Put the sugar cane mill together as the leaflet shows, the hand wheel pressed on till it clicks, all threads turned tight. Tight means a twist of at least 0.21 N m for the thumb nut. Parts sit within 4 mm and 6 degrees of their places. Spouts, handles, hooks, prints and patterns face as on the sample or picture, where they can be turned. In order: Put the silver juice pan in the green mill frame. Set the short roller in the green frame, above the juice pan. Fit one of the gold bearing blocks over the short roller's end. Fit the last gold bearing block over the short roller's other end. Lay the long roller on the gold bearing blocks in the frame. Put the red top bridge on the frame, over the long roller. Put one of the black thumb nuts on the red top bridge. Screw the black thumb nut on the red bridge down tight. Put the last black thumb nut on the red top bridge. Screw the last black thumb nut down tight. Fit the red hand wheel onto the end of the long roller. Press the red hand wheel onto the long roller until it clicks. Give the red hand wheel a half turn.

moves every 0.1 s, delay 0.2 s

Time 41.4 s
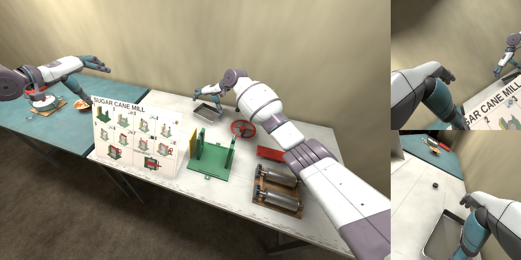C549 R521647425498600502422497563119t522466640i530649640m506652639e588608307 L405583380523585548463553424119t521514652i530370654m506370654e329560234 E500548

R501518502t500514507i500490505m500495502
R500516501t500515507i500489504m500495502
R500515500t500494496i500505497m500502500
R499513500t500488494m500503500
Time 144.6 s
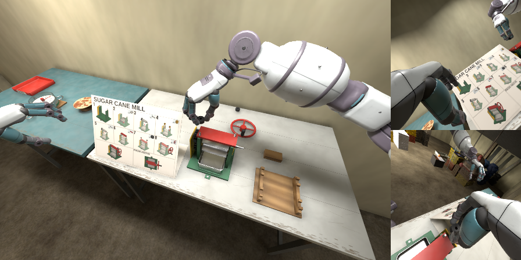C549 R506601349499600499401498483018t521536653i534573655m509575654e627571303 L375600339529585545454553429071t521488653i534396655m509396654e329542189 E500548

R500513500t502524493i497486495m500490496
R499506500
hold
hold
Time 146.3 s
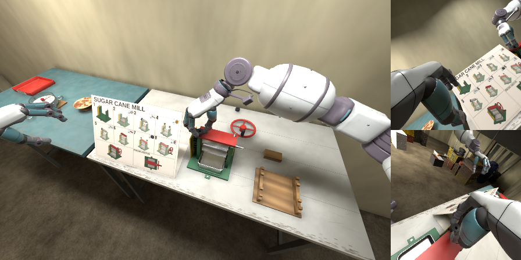C549 R506613349498600497401498488018t521536653i534573655m509575654e627576301 L375600339529585545454553429071t521488653i534396655m509396654e329542189 E500548

R499501499500543500500m500488495e510519482
R499501499500545500500e497543482
R499501500500547500500e488548487
R499501500500548500500
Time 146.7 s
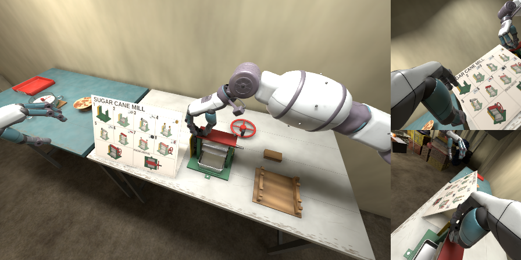C549 R506613349497600498410499543017t521536653i534573655m508575654e632583293 L375600339529585545454553429071t521488653i534396655m509396654e329542189 E500548

R499501500500544500500
R499501500500536499500
R499501500500525499500
hold
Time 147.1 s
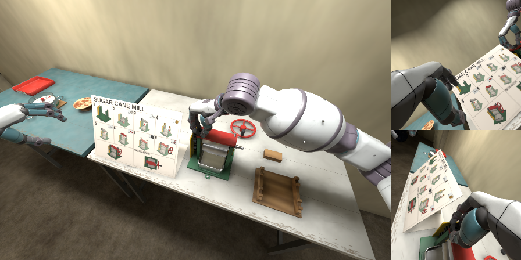C549 R506613349496600499446498584017t521536653i534573655m508575654e628592293 L375600339529585545454553429071t521488653i534396655m509396654e329542189 E500548

R499501500501504499500
hold
hold
Rt503523493i497486495m500490496
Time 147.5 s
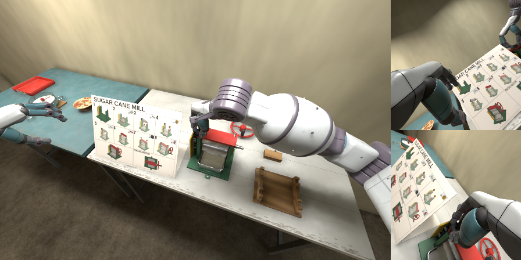C549 R506613349496600501466498594017t521536653i534573655m508575654e623595295 L375600339529585545454553429071t521488653i534396655m509396654e329542189 E500548

Rt501509498i499495499m500496499
Rt500499500i500501500m500501500
hold
Ri500501500m500501500
Rt500500499m500501500
Rt500498500i500503500m500503500
Rt500495500i499508499m500507500
Rt500491500i500515499m501512500
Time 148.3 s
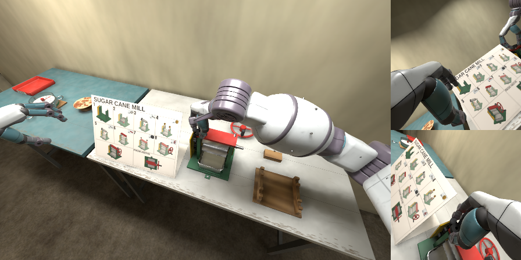C549 R506614349497600501466498594023t521533653i535575655m508578654e623595295 L375600339529585545454553429071t521488653i534396655m509396654e329542189 E500548

Rt501491500i499515499m501512500
Rt501491500i500512500m501511500
Rt500491500i500509500m500510500
Rt500492500i500508500m500508500
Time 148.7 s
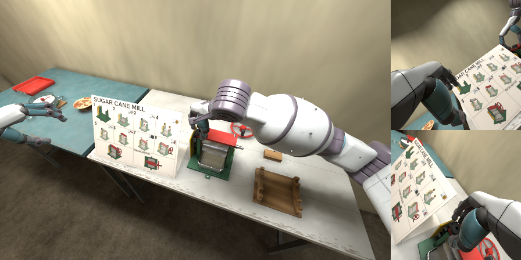C549 R505614349497600501466498594048t521523653i534592654m509591654e623595295 L375600339529585545454553429071t521488653i534396655m509396654e329542189 E500548

Rt500495500i500505500
Rt500499500
hold
hold
R498500503
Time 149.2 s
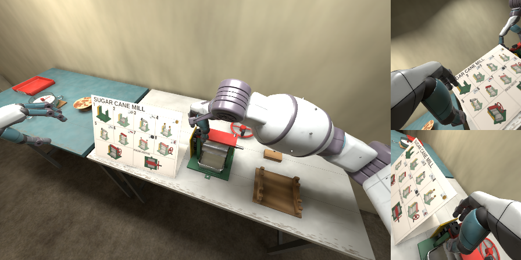C549 R505614349497600501466498594062t521516653i534599654m509599654e623595295 L375600339529585545454553429071t521488653i534396655m509396654e329542189 E500548

R496500507500500499500
R494499511500500498500
R493499512500499498500
R488500510501496499500
R482501508501492499500
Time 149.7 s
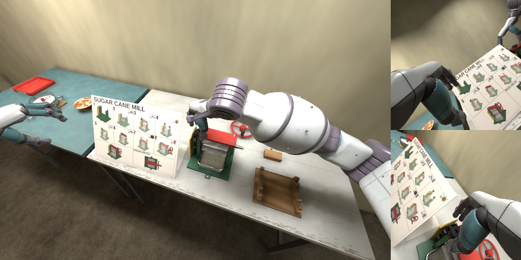C549 R504613351498600501466498594062t521517653i534599654m509599654e620595297 L375600339529585545454553429071t521488653i534396655m509396654e329542189 E500548

R481500511501490500500
R483501517500489500500t501506500
R492501521500489501500t500508500
R503501521500488501500t497509499
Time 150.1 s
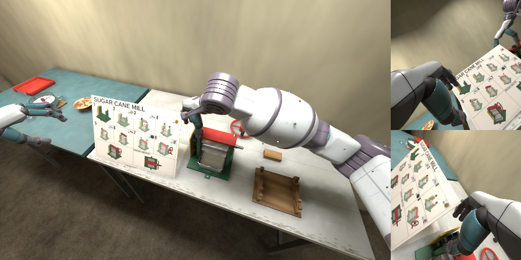C549 R498613356500600501456498590068t523511653i534599654m509599654e615594302 L375600339529585545454553429071t521488653i534396655m509396654e329542190 E500548

R514500514501488501500
R520500505501488500500t493502499
R520501493501489500500t493497500
R516501484500489501500t495494501e523493486
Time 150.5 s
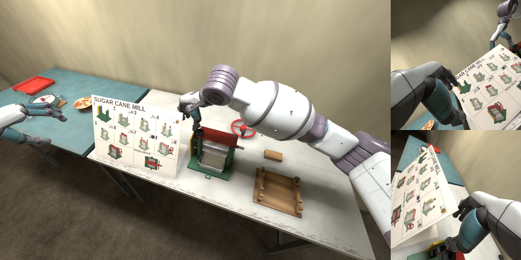C550 R498613362499600501444499583057t525522653i534599654m509599654e617592301 L375600339529585545454553429071t521488653i534396655m509396654e329542189 E500548

R506501477500488501500t498491501
R497501475500488500500t501491501
R486501478500489500500t504491501
R478500484499489500500t508495501
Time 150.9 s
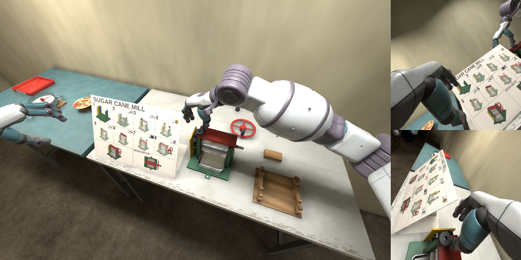C550 R503613357499600502432498574056t515522652i534599654m509599654e625589296 L375600339529585545454553429071t521488653i534396655m509396654e329542189 E500548

R474500494499489501500t509499501
R476500504500489501500t509505501
R483500513500489500500t505510500
R493500519500489500500t500512500
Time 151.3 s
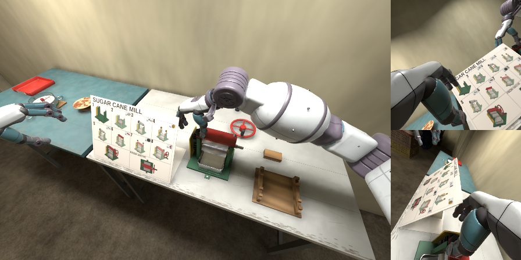C549 R495613352499600501420498561073t522506653i534599654m509599654e620590300 L375600339529585545454553429071t521488653i534396655m509396654e329542189 E500548

R504501518500489500500t496510500
R514501514501488501500t492508500
R521501504501488501500t490502500
R523501495500488500500t491496500
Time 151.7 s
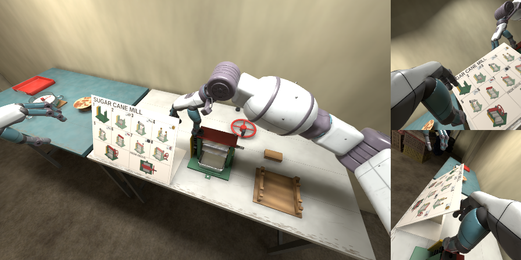C549 R493613356499600500413499550059t531519653i534599654m509599654e618589302 L375600339529585545454553429071t521488653i534396655m509396654e329542189 E500548

R518502483500488500500t493490500
R509501476500489500500t498487500
R497501473500489500500t502488500
R488500475499489500500t507492501e497499503
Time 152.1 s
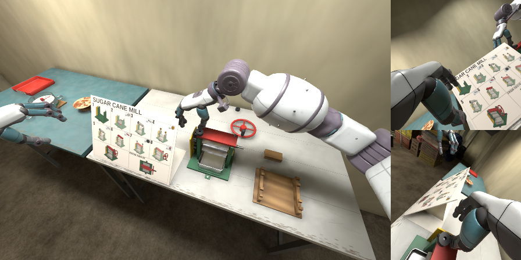C550 R500613355498600501406498535053t517526653i534599654m509599654e623587298 L375600339529585545454553429071t521488653i534396655m509396654e329542189 E500548

R480501482499489500500t509498501
R476501492499489500500t510504501
R478501504500489500500t507509501
R484500513500488500500t502513500
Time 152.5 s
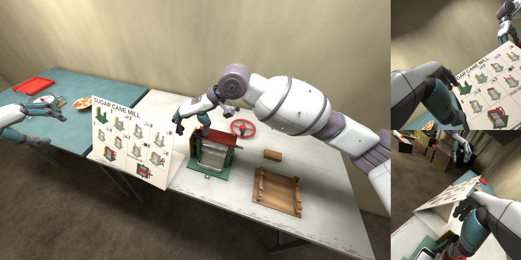C549 R496614347498600500402498519074t520505653i534599654m509599654e621588301 L375600339529585545454553429071t521488653i534396655m509396654e328542189 E500548

R495500519500488501500t496514500i500501500
R506501520500488501500t492512500
R517502514501488500500t490504500
R523502505501488500500t488497500
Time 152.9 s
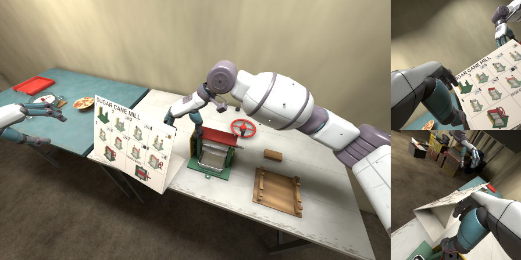C549 R491613351498600500400498504057t532521653i534599654m509599654e616588305 L375600339529585545454553429071t521488653i534396655m509396654e329542189 E500548

R524502493500488500500t490491501
R521502484500489500500t494485501
R518501482500493500500t500486501
R515501485t506489501
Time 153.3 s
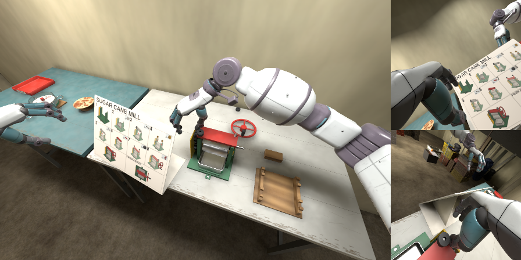C550 R498613351498600500401498488052t514527652i534600654m509599654e619587302 L375600339529585545454553429071t521488653i534396655m509396654e329542189 E500548

R509500491t507494501
Rt505500500
Rt503503500
Rt502504500
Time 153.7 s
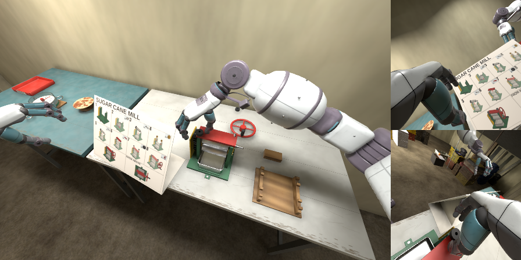C549 R503614347498600500401498483066t518513653i534600654m509599654e622587300 L375600339529585545454553429071t521488653i534396655m509396654e329542189 E500548

hold
R498500500
R493500501
R489501499
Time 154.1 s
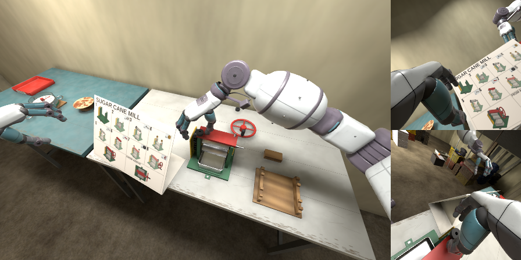C550 R503614346498600500401498484063t521516653i534600654m509599654e622587300 L375600339529585545454553429071t521488653i534396655m509396654e329542189 E500548

R488501491
R486501486e496500503
R481501488500499500500t500507500
R478500498t500509500
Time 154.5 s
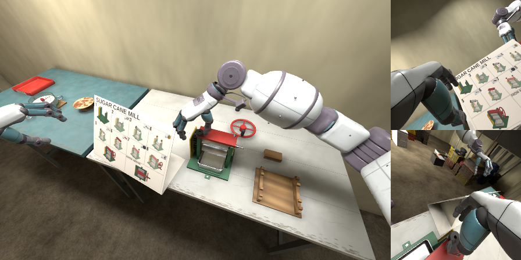C550 R499614345498600500401498484068t521511653i534600654m509599654e620588301 L375600339529585545454553429071t521488653i534396655m509396654e329542189 E500548

R478501509t497511499
R485501519t494512499i500499500
R495502524t489509499
R508502524t488503500
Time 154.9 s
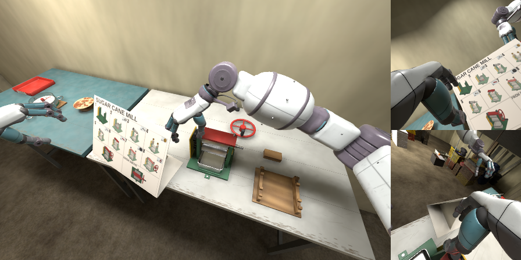C549 R493614344499600500401498484066t531513653i534599654m509599654e615588305 L375600339529585545454553429071t521488653i534396655m509396654e329542190 E500548

R518502516t491497500
R523500505t495495500
R521499493t501494500
R514500484t503494501
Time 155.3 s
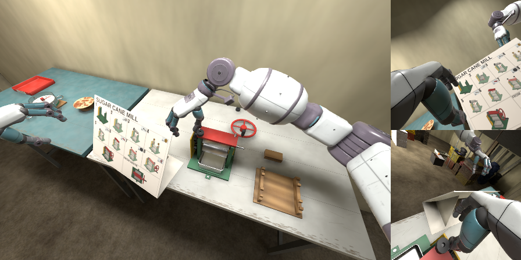C550 R494614351498600499401498483054t518524653i534599654m509599654e614588305 L375600339529585545454553429071t521488653i534396655m509396654e329542188 E500548

R505501478t506494501
R495501478t508497501
R485500482t510502501e496500503
R478499491t508506501
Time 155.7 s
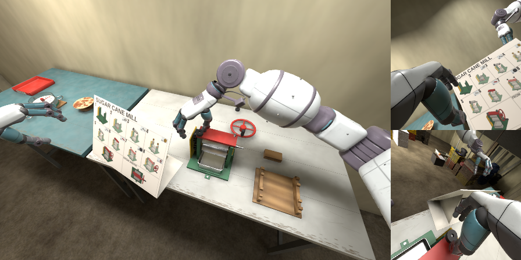C550 R500614346498600500402498483067t515511653i534599654m509599654e620588301 L375600339529585545454553429071t521488653i534396655m509396654e329542189 E500548

R476499502t505510500
R476500508t501515500
R477500509t497523500
R481500513t494527500
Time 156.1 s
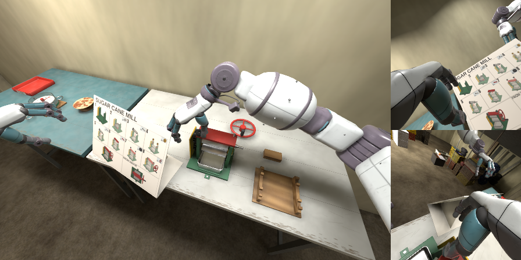C549 R494614344499600500401499483078t527500653i534599654m509599654e616588304 L375600339529585545454553429071t521488653i534396655m509396654e328542189 E500548

R491500525t487532499
R504500530t482536499
R518500526t473538499
R528500516t464533498
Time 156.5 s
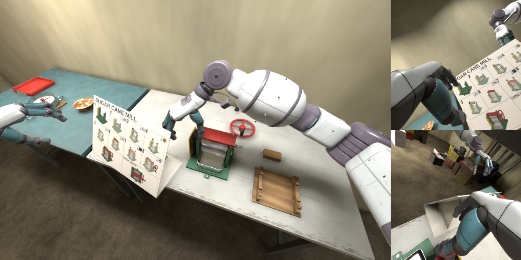C549 R491614350499600499401499485077t550501651i534599654m509599654e612588307 L375599339529585545454553429071t521488653i534396655m509396654e328542190 E500548

R534501503t460523497e526494484
R531502498t458511498
R520502502t461497499
Rt467483502
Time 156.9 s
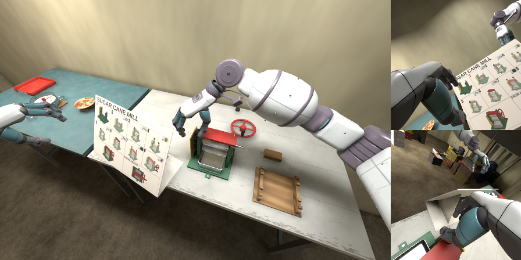C549 R501614350498600499401498486039t545540649i534599654m509599654e620588303 L375600339529584545454554429071t521488653i534396655m509396654e329542190 E500548

R501505510t468477502i500501500
Rt479481500
Rt507485503
Rt517491504
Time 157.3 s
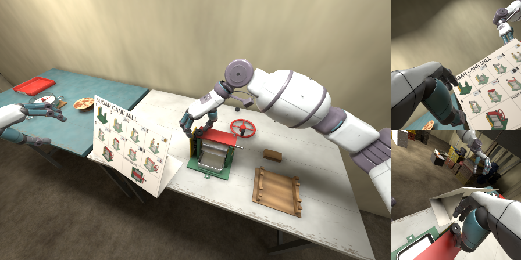C550 R506615349498600499401498483050t504529649i534599654m509599654e623587299 L375600339529585545454553429071t521488653i534396655m509396654e329542189 E500548

R501498497t519495503
R501498497
hold
R500499500
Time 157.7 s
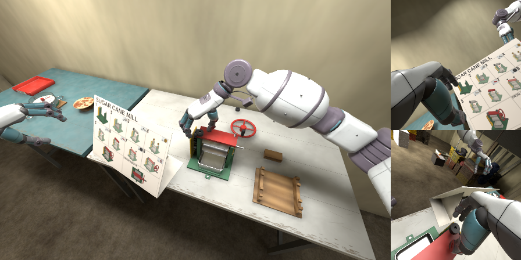C549 R506614349498600500401498483062t517517653i534599654m509599654e623587300 L375600339529585545454553429071t521488653i534396655m509396654e329542189 E500548

hold
R500499499
hold
R498500499
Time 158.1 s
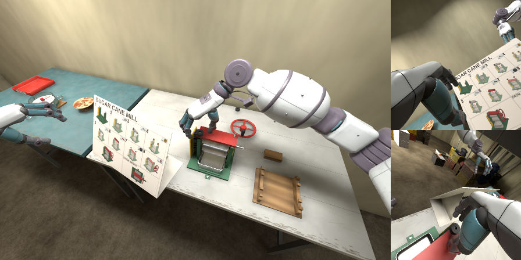C550 R506614348498600500402498483062t521517653i534599654m509599654e624586299 L375600339529585545454553429071t521488653i534396655m509396654e329542189 E500548

R490499497
R481498493
R479498486
R482499482
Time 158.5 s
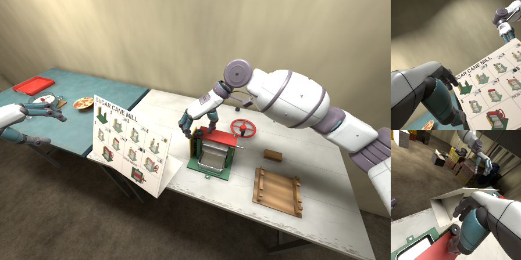C549 R505614348498600500401498483062t521516653i534599654m509599654e623586300 L375600339529585545454553429071t521488653i534396655m509396654e329542189 E500548

R482500486
R478500495t501508500
R478501507t500511500
R482501517t498514500
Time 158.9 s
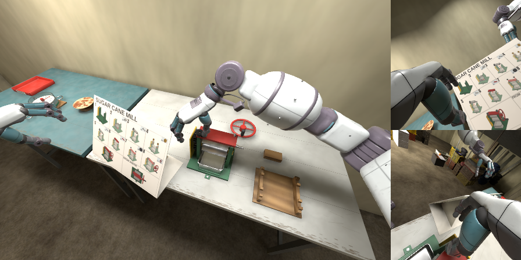C549 R496613342499600500401499483071t522508653i534599654m509599654e617588303 L375600339529585545454553429071t521488653i534396655m509396654e328542189 E500548

R493501524t493516500
R504501525t490518500e497496504
R514502520t481520500e507495497
R519503513t473517499
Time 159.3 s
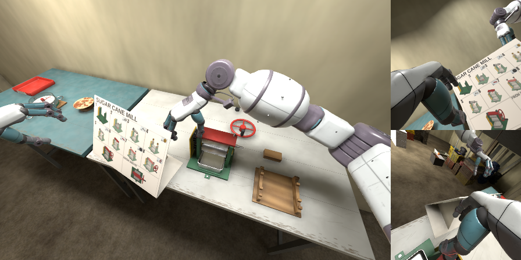C549 R492613346499600499401499484072t539507653i534599654m509599654e613588306 L375600339529585545454553429071t521488653i534396655m509396654e329542190 E500548

R518503502t468512499
R513502493t466504498
R504502488t467498498
R494502488t471493498
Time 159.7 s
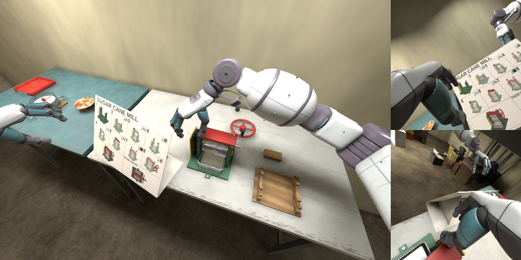C549 R498613348499600499401499485050t540529652i534599654m509599654e618587304 L375600339529585545454553429071t521488653i534396655m509396654e329543190 E500548

R484501494t474490498
R478500503t479492498
R479500514t482496497
R484501523t483503497
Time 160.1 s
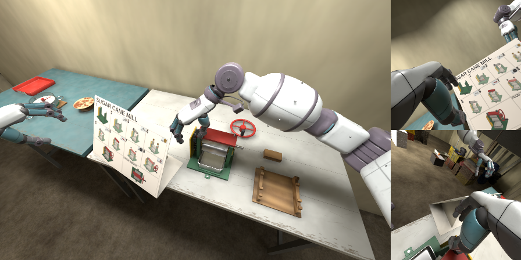C549 R497614342499600499401498484057t519522652i534599654m509599654e619588302 L375600339529585545454553429071t521488653i534396655m509396654e328543190 E500548

R494501529t480509497
R504501530t474514497
R515502525t470515497
R521503519t465513497e511495495
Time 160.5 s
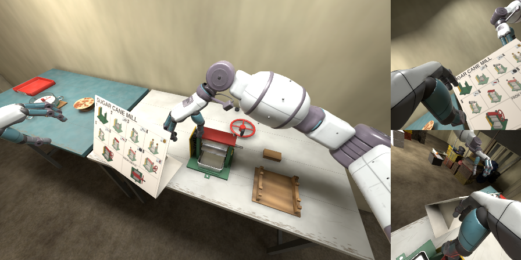C549 R492614346499600499401499487072t532506653i534599654m509599654e614589307 L375600339529585545454553429071t521488653i534396655m509396654e328543190 E500548

R522503517t463508497e513495494
R521503515t462500497
R521504511t460493497
R521506507t459485497
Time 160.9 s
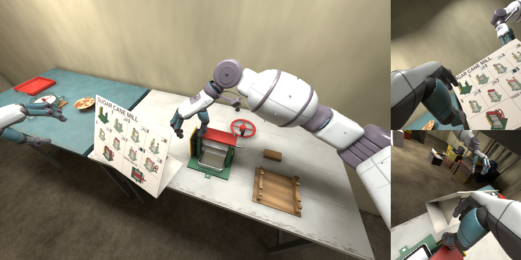C549 R499613348498600498401498487048t538531652i534599654m509599654e620587303 L375600339529584545454554429071t521488653i534396655m509396654e329543191 E500548

R514508504t466488496
Rt505493502
Rt518497504
Rt521500503
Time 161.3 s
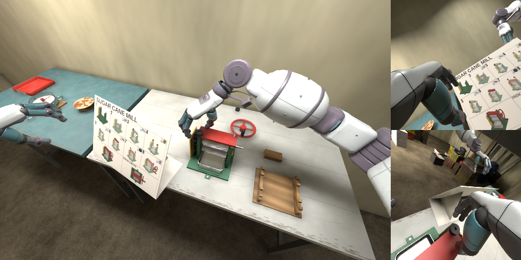C550 R505614348498600499401498484060t498519649i534599654m509599654e623587299 L375600338529585545454553429071t521488653i534396655m509396654e329542188 E500548

R500500499t514501501
hold
hold
R501501502
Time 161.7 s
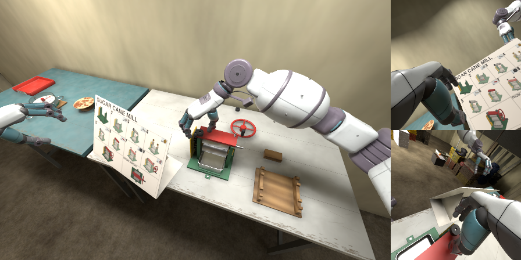C549 R506614348498600500401498483062t519517653i534599654m509599654e624587300 L375600339529585545454553429071t521488653i534396655m509396654e329542189 E500548

R501502502t501500500
R500503503
R500502502
hold
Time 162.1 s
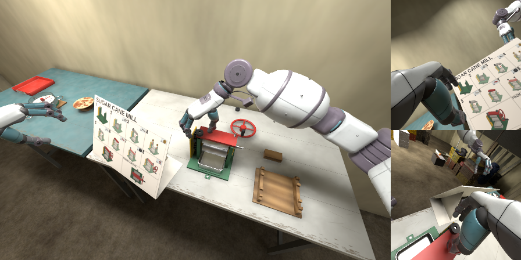C549 R506614349498600500401498483062t521517653i534599654m509599654e623587299 L375600339529585545454553429071t521488653i534396655m509396654e329542189 E500548

hold
Rt500500501
hold
R494500498
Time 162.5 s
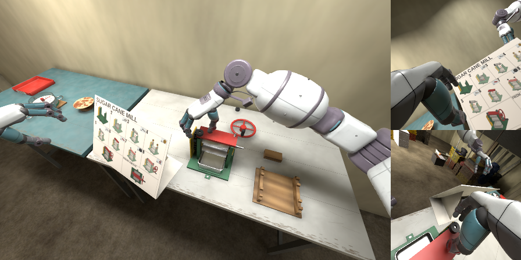C549 R506615349498600500401498483062t521517653i534599654m509599654e623587299 L375600339529585545454553429071t521488653i534396655m509396654e329542189 E500548

R485499495
R479499490
R482499484
R484499484
R480500488
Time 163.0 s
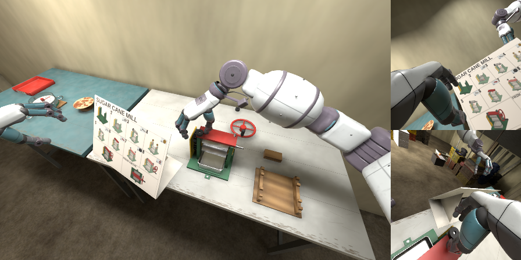C549 R501614347498600500402498483063t521516654i534599654m509599654e620587301 L375600339529585545454553429071t521488653i534396655m509396654e329542189 E500548

R477500499t501510499
R478500510t499515499e482499513
R485500520t494518499e486496511
R494500525t490522499
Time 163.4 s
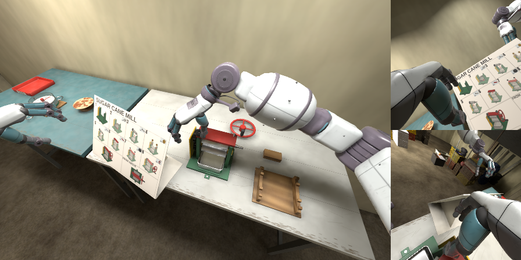C549 R494615344499600500401499483075t529504653i534599654m509599654e615589305 L375600339529585545454553429071t521488653i534396655m509396654e328542189 E500548

R506501524t487521499
R515501520t480521499
R518501512t474517500
R518501502t470511500
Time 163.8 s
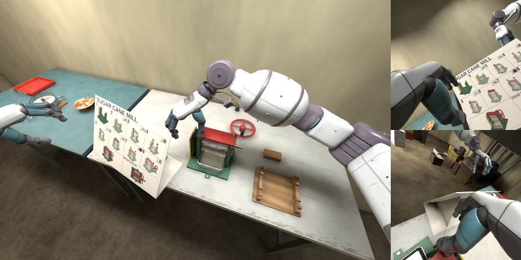C549 R493615349499600499401499485066t546513652i534599654m509599654e614588307 L375600339529585545454553429071t521488653i534396655m509396654e328543190 E500548

R512501494t467503500
R504501489t468497500
R493501490t469491499
R484501494t470490497
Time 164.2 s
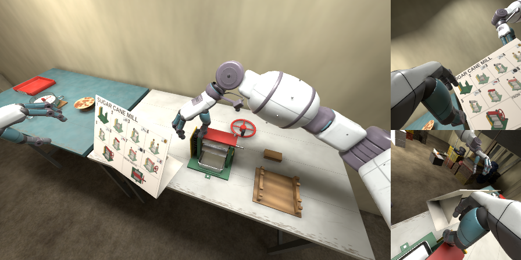C549 R500615347498600500401498485046t536533652i534599654m509599654e620588302 L375600339529585545454553429071t521488653i534396655m509396654e329543190 E500548

R480500503t474491496
R479500514t476495496
R484500524
R493500531
